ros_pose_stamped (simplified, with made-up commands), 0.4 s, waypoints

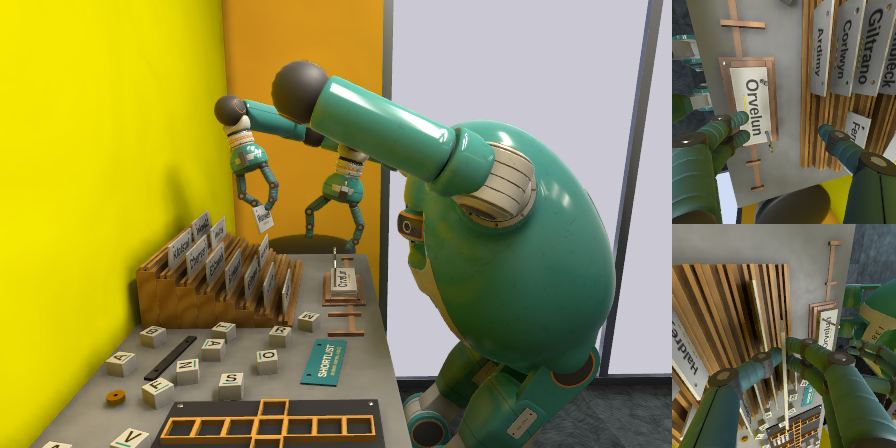R 474 -165 184, -31 15 -94, -94 7 33, 0, tips 0 -9 144, 12 7 146, -12 7 146. L 323 -69 127, 26 1 -96, 96 -13 26, 76, tips 0 47 146, 12 -46 147, -12 -46 147. Base. Camera 367 946 414, -5 -97 -24, -100 6 -1
right_pose: {position: {x: 0.4744, y: -0.1645, z: 0.1844}, orientation: {x: 0.661, y: -0.730, z: -0.162, w: 0.068}}
right_gripper: {position: 0.0000}
right_thumb: {thumb_x: 0.0000, thumb_y: -0.0088, thumb_z: 0.1442}
right_index: {index_x: 0.0115, index_y: 0.0072, index_z: 0.1461}
right_middle: {middle_x: -0.0115, middle_y: 0.0070, middle_z: 0.1462}
left_pose: {position: {x: 0.3229, y: -0.0692, z: 0.1269}, orientation: {x: 0.745, y: 0.653, z: 0.104, w: 0.084}}
left_gripper: {position: 0.0763}
left_thumb: {thumb_x: 0.0000, thumb_y: 0.0473, thumb_z: 0.1457}
left_index: {index_x: 0.0115, index_y: -0.0462, index_z: 0.1468}
left_middle: {middle_x: -0.0115, middle_y: -0.0459, middle_z: 0.1466}
base: {forward: 0.0000, left: 0.0000, turn_left: 0.000}

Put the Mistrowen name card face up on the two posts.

right_pose: {position: {x: 0.4357, y: -0.1368, z: 0.1823}, orientation: {x: 0.622, y: -0.714, z: -0.289, w: 0.138}}
right_gripper: {position: 0.0004}
right_thumb: {thumb_x: 0.0000, thumb_y: 0.0008, thumb_z: 0.1396}
right_index: {index_x: 0.0115, index_y: -0.0010, index_z: 0.1423}
right_middle: {middle_x: -0.0115, middle_y: -0.0011, middle_z: 0.1427}
left_pose: {position: {x: 0.3553, y: -0.0709, z: 0.1892}, orientation: {x: 0.753, y: 0.604, z: 0.202, w: 0.165}}
left_thumb: {thumb_x: 0.0000, thumb_y: 0.0475, thumb_z: 0.1457}
left_index: {index_x: 0.0115, index_y: -0.0473, index_z: 0.1466}
left_middle: {middle_x: -0.0115, middle_y: -0.0461, middle_z: 0.1465}
base: {forward: -0.0007, left: -0.0011, turn_left: 0.001}
